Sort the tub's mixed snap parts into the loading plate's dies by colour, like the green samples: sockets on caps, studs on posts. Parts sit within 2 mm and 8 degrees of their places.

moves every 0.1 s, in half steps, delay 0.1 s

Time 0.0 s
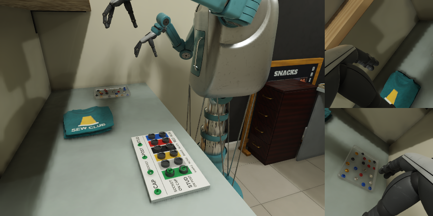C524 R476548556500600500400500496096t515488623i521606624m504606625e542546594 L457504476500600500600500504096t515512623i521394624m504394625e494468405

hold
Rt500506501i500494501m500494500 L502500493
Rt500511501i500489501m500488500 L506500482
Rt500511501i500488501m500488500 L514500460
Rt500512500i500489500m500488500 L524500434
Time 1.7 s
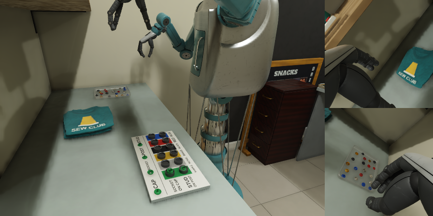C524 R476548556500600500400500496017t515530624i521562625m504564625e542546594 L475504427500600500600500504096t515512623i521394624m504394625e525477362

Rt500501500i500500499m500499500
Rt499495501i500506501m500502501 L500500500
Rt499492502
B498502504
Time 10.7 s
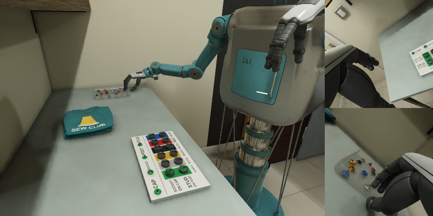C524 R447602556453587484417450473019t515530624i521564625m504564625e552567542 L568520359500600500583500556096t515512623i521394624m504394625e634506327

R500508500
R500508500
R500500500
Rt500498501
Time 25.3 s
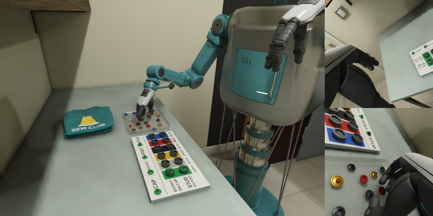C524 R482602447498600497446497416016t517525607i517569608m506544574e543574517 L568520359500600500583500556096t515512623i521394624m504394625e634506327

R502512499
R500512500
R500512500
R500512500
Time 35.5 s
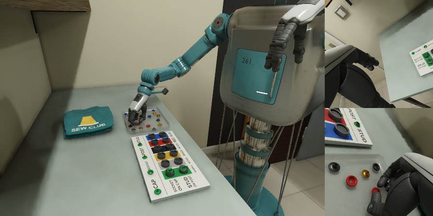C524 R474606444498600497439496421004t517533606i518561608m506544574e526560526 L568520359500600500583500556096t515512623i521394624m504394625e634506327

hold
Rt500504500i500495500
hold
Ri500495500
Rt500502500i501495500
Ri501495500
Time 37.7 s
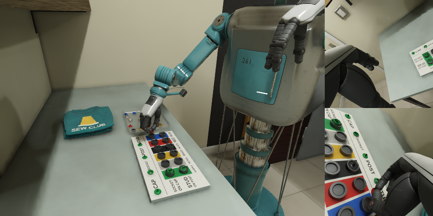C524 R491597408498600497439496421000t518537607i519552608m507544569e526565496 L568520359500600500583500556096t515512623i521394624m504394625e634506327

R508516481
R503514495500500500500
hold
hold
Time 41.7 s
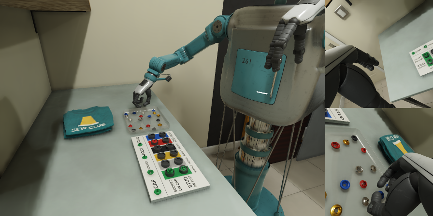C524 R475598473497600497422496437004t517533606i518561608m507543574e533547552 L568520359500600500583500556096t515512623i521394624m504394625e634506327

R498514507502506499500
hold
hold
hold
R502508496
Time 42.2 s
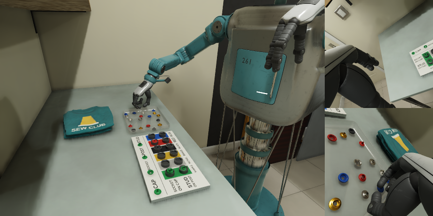C524 R475600474498600498421497439004t517533606i518561608m507543574e534547552 L568520359500600500583500556096t515512623i521394624m504394625e634506327

R505516493
R505524493
R505528493
R502522496
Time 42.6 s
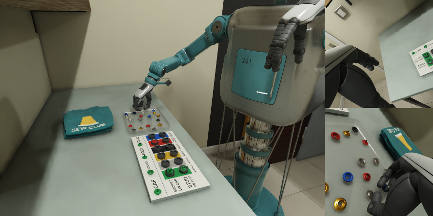C524 R476605473498600498421497439004t517533606i518561608m507543574e535550550 L568520359500600500583500556096t515512623i521394624m504394625e634506327

R500514500
R500506500
hold
hold
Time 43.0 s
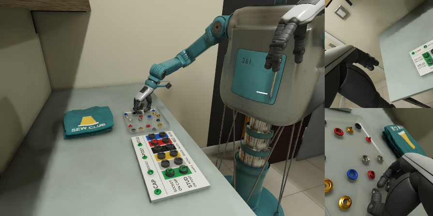C524 R476607473498600498421497439004t517533606i518561608m507543574e536551549 L568520359500600500583500556096t515512623i521394624m504394625e634506327

hold
Rt501505500i501494499
hold
Ri500495500
Rt500501500i501495500
Rt500501500
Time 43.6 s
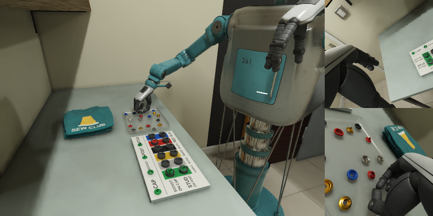C524 R476606473498600498421497439000t518538606i519555608m507543574e536551549 L568520359500600500583500556096t515512623i521394624m504394625e634506327

Rt499501500i500497500
R500494500t500499499i500499499m500500499
R500484500t500500498i500498498m500500497
R506468488t501502498i501497498
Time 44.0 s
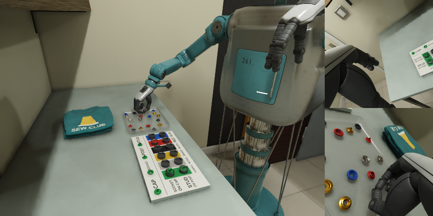C524 R476606473498600498421497439000t518537606i519553608m507543574e535551550 L568520359500600500583500556096t515512623i521394624m504394625e634506327

R514456466498498501500t500503499m500500497
R524460437498494501500m500500497
R533478413500492500500
R538492400500492500500
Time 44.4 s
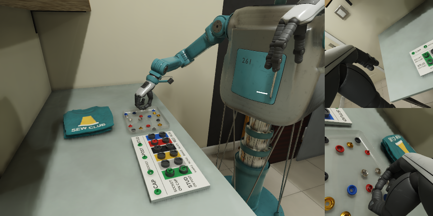C524 R480598463497600497422496437000t518537606i520552608m507543570e532554543 L568520359500600500583500556096t515512623i521394624m504394625e634506327

R540498396500492500500
R540498396500490500500
R538498398500490500500
R540498399500490500500
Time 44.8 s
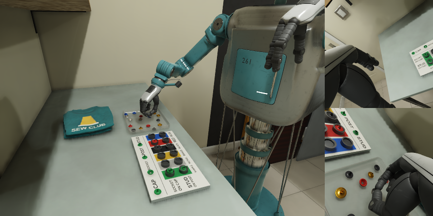C524 R488597442498600498426496432000t518537606i520552608m507543569e530564525 L568520359500600500583500556096t515512623i521394624m504394625e634506327

R541498398500490500500
R540498396500490500500
R538498398500490500500
R540498399498490501500
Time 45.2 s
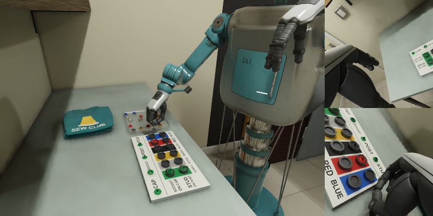C524 R496597420498600498431497427000t518537606i520552608m507543569e530568505 L568520359500600500583500556096t515512623i521394624m504394625e634506327

R540498399498490501500
R540498396500490500500
R540498396500490500500
R538498403500490500500
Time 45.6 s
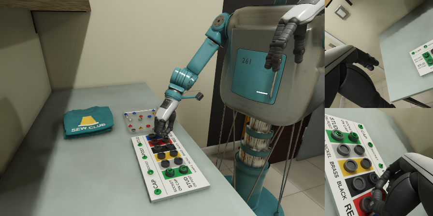C524 R505597399498600498437497423000t518537606i520552608m507543569e532567486 L568520359500600500583500556096t515512623i521394624m504394625e634506327

R534498411498492501500
R530502425497492500500
R522508441497492500500
R516514462500492500500
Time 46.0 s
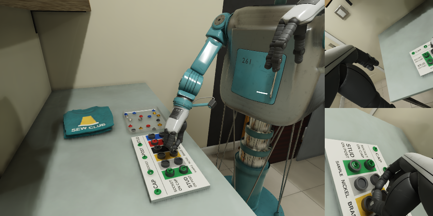C524 R512597381498600497442497419000t518537606i520552608m507543569e536564472 L568520359500600500583500556096t515512623i521394624m504394625e634506327

R506516482500492500500
R502514496
hold
hold
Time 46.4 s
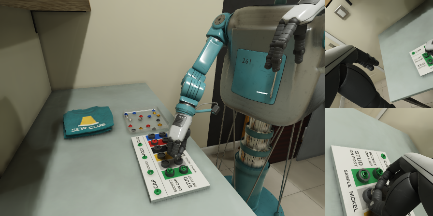C524 R513600377498600497445497416000t518537606i520552608m507543569e536564471 L568520359500600500583500556096t515512623i521394624m504394625e634506327

R500500500
R500500500500498500500
hold
hold
R500506500e494498502
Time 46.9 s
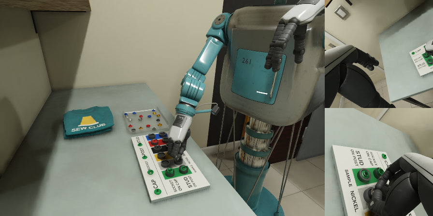C524 R513600377498600497446497416000t518537606i520552608m507543569e536564471 L568520359500600500583500556096t515512623i521394624m504394625e634506327

R499510498
R497512500
R499508498
hold
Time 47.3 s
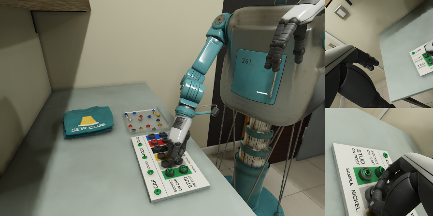C524 R513602377498600497446497416000t518537606i520552608m507543569e536563471 L568520359500600500583500556096t515512623i521394624m504394625e634507327

R500502500
hold
hold
Rt501502499i500498499m500500499
Rt500501500i500499500m500500499
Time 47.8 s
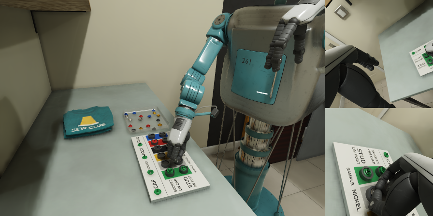C524 R513602377498600497446497416000t518537606i520553608m507543569e536564471 L568520359500600500583500556096t515512623i521394624m504394625e634507327

Rt500499500i500501500m500500501
Rt500498500i500502500m500500501
Rt500497500i500503500
Rt500493502i499509500m500500502
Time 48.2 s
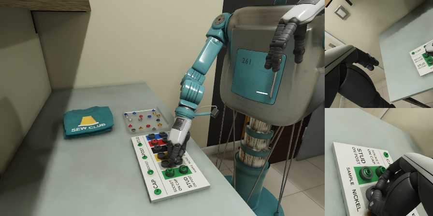C524 R513602377498600497446497416000t518535606i519554608m507543569e536564471 L568520359500600500583500556096t515512623i521394624m504394625e634507327

Rt499491500i498512500m500500504
Rt499494500
Rt500497499m499500503
hold
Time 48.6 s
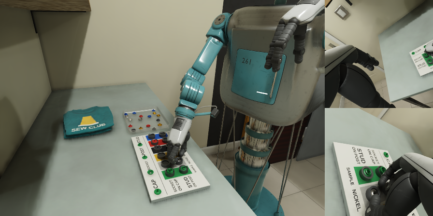C524 R513602377498600497446497416012t517528606i518566608m506543574e536564471 L568520359500600500583500556096t515512623i521394624m504394625e634507327

R501498502
R498490504
R494482512
R483478534499500498500
R472484561499498498500
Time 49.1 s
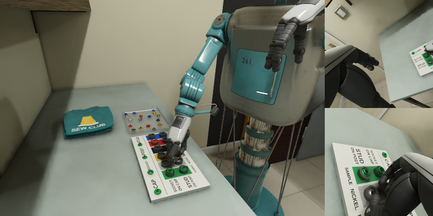C524 R512600379498600497446496416012t517527606i518566608m506543574e534564474 L568520359500600500583500556096t515512623i521394624m504394625e634507327

R462492584498496497500
R455496595
R453500599499498496500
R453500599499496496500
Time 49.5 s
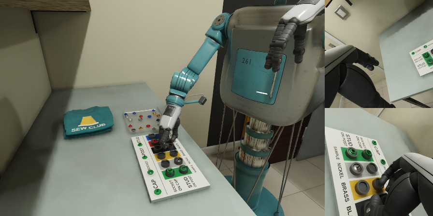C524 R504598397500600495447496415012t517527606i518566608m506543574e529566492 L568520359500600500583500556096t515512623i521394624m504394625e634507327

R453498599498496497500
R454498596498496497500
R455500597499498496500
R454500596499498496500e486470588
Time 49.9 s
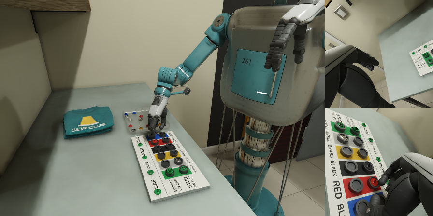C524 R494597417502600494450496414012t517527606i518566608m506543574e526564511 L568520359500600500583500556096t515512623i521394624m504394625e634507327

R457498588499496496500
R463500578
R470508562498498497500
R478512546498498497500
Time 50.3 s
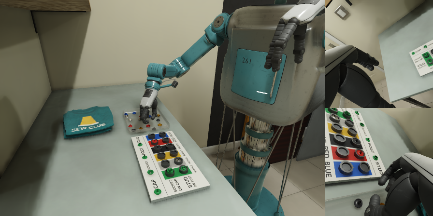C524 R486597435505600493451496413012t517527606i518566608m506543574e524558526 L568520359500600500583500556096t515512623i521394624m504394625e634506327

R487516526499496496500
R493516511
R498510501
hold
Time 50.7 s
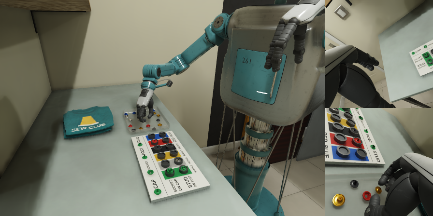C524 R484600440507599492453496412012t517527606i518566608m506543574e525557528 L568520359500600500583500556096t515512623i521394624m504394625e634506327

hold
hold
R504508499
R509518498
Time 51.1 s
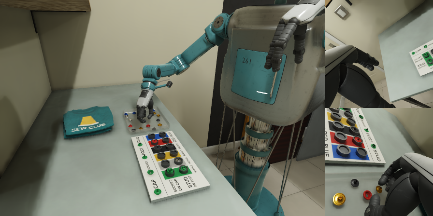C524 R484601440507599492453496412012t517527606i518566608m506543574e525557528 L568520359500600500583500556096t515512623i521394624m504394625e634506327

R509528498
R504532499
R502526499
R500516500
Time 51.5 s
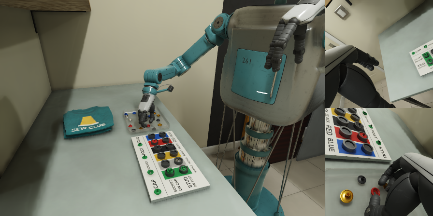C524 R485607439507599492453497412012t517527606i518566608m506543574e527559528 L568520359500600500583500556096t515512623i521394624m504394625e634506327

R500508500
hold
hold
Rt500502501i500497500
Rt500504501i500495500
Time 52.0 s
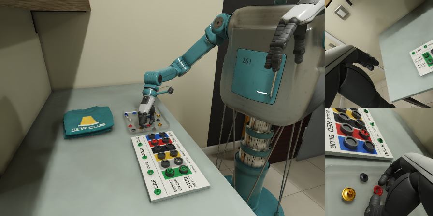C524 R485608439507599492453496412012t517528606i518566608m506543574e527559528 L568520359500600500583500556096t515512623i521394624m504394625e634506327

Ri500495500
Rt500504500i501494500
Ri501494500
Rt500503500i501494500
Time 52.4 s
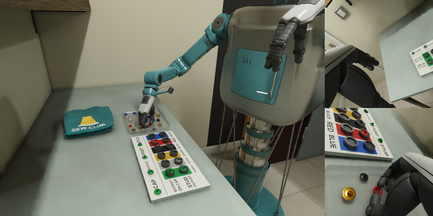C524 R485608439507599492453497412006t517530607i518560609m506543574e527559528 L568520359500600500583500556096t515512623i521394624m504394625e634506327

Rt500500499i500498498
R500502500t500501499m500500498
R500500500m500500497
R500488500m500500497
R501474494m500500497
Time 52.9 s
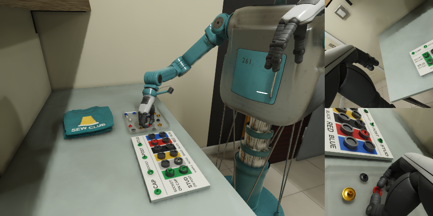C524 R485607439507599492453497412005t517531606i518559608m506543572e527559528 L568520359500600500583500556096t515512623i521394624m504394625e634506327

R506458472499498498500t500502499i500497499
R513452443499496498500
R521466414499496498500
R523484397499496498500
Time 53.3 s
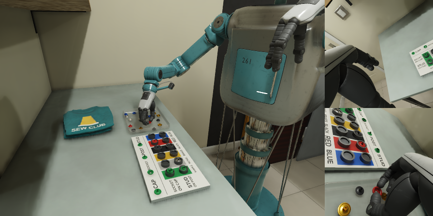C524 R487599431508599492454496411005t518532606i518559608m506543569e524560520 L568520359500600500583500556096t515512623i521394624m504394625e634506327

R523494394499494496500m500501499
R522496403499494496500
R519502421499494498500
R514508440499494498500
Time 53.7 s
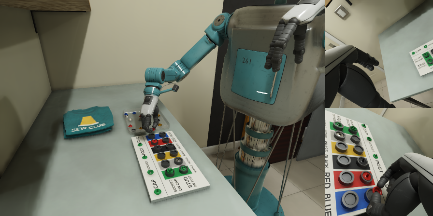C524 R492598410511599491458497409005t518532606i518559608m506544568e522561501 L568520359500600500583500556096t515512623i521394624m504394625e634506327

R507514467498496497500
R502514486
R502512499497498500500
hold
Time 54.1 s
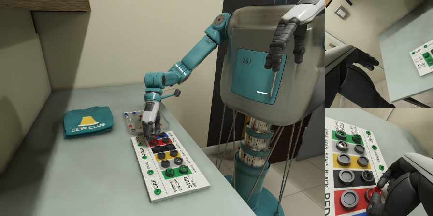C524 R493600404513599491460497408005t518532606i518559608m506544568e523562497 L568520359500600500583500556096t515512623i521394624m504394625e634506327

hold
hold
R498504501
R498510501
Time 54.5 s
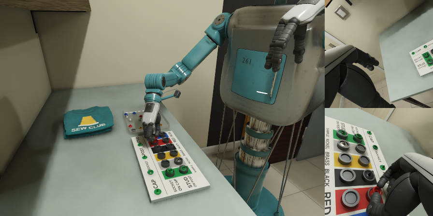C524 R493601404513599490461496408005t518532606i518559608m506544568e523562498 L568520359500600500583500556096t515512623i521394624m504394625e634506327

R498512501
R500508500
R500504500
hold
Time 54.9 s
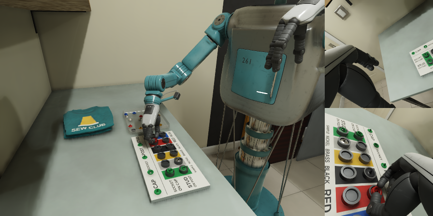C524 R493603404513599490461496408005t518532606i518559608m506544568e523562497 L568520359500600500583500556096t515512623i521394624m504394625e634506327

hold
Rt500500499i500498499
Rt500500499i500499500
Rt500499500i500501500
hold
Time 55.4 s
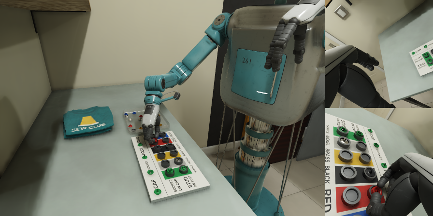C524 R493603404513599490461496408005t518531606i518559608m506544568e523562497 L568520359500600500583500556096t515512623i521394624m504394625e634506327

Rt500498501i500502500
Rt499496501i499506500m500500501
Rt500497500m500499503
Rm500499504
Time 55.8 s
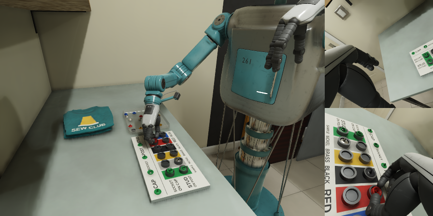C524 R493603404513599490461496408011t517528607i518564608m506544569e523562497 L568520359500600500583500556096t515512623i521394624m504394625e634506327

R500498500
R498490504m500500502
R493480511501502502500m500500502
R481478533502506503500
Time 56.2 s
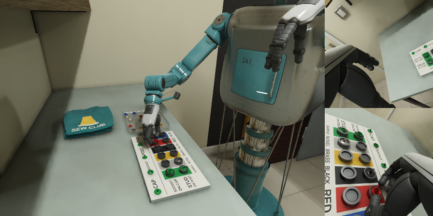C524 R493601405513599490461496408012t518527606i517566608m506543573e523562498 L568520359500600500583500556096t515512623i521394624m504394625e634506327

R468482559504510505500
R457488581505514506500
R452492590506514508500
R453494586506516508500
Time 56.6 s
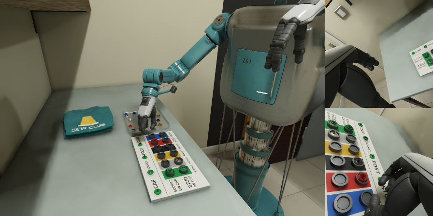C524 R486598418508599492454497412012t518527606i517566608m506543574e522560510 L568520359500600500583500556096t515512623i521394624m504394625e634506327

R459498577505516506500
R466504560503514507500
R475510546505514509500
R487516526506514508500
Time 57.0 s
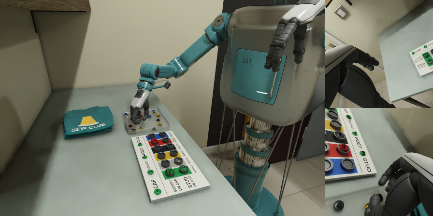C524 R477598433502600495444496417012t518527606i517566608m506543574e523559520 L568520359500600500583500556096t515512623i521394624m504394625e634506327

R495516509504512505500
R500510500502506503500
R500504500501502502500
R500500500
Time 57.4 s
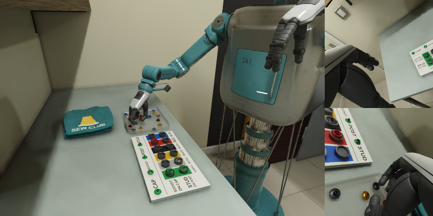C524 R476600435498600497439496421012t518527606i517566608m506543574e524560520 L568520359500600500583500556096t515512623i521394624m504394625e634506327

hold
R502502499t500503500i500497500
R505514496t500505500i501495500
R507526497
R506530498t500503500
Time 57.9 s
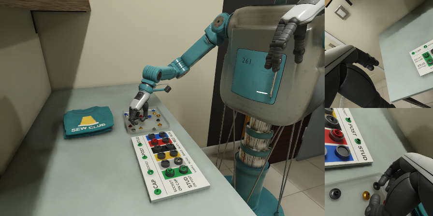C524 R477602435498600497439497421007t518531606i518563608m506543574e525561520 L568520359500600500583500556096t515512623i521394624m504394625e634506327

R503526500t500498500i500499499
R502514499t500499499i500497498m500501498
Rt500501500i500499500m500501500
Rt500501499i500498499m500500499
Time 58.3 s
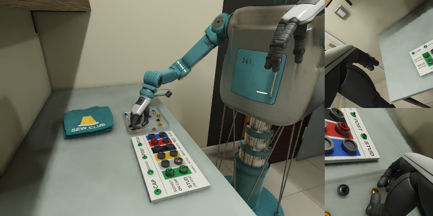C524 R477607435498600497439497421006t518531606i518560607m506543573e526562519 L568520359500600500583500556096t515512623i521394624m504394625e634506327

Rt500501501i500501501m500500502
Rt500502500i500498500
Rt500504501i500496501
Rt500504500i500495500
Rt500504500i501495500
